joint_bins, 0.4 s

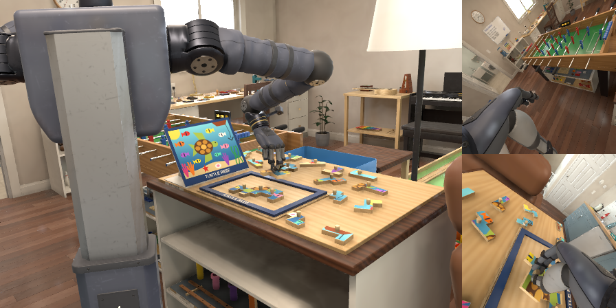R joints 47 75 -75 103 -101 104 9, 314 -460 89, 0 0 -100, -94 -35 0, 5, tips 15 36 125, 24 56 125, 6 56 125, -10 40 63, -21 39 57. L joints 77 50 -53 115 61 -97 52, 540 219 387, 0 0 -100, -100 0 0, 96, tips 15 12 123, 21 -106 124, 4 -106 125, -13 -107 122, -28 -104 102. Torso joints 818. Base. Camera -908 -139 473, 96 -14 -25, -16 -99 -5

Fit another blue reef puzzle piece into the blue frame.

120 123 119 144 102 122 114 0 128 128 128 128 128 128 128 128 128 128 128 128 128 128 128 128 128 128 128 128 128 128 255 128 128 128 128 128 128 128 128 128 128 128 128 128 128 128 128 128 128 128
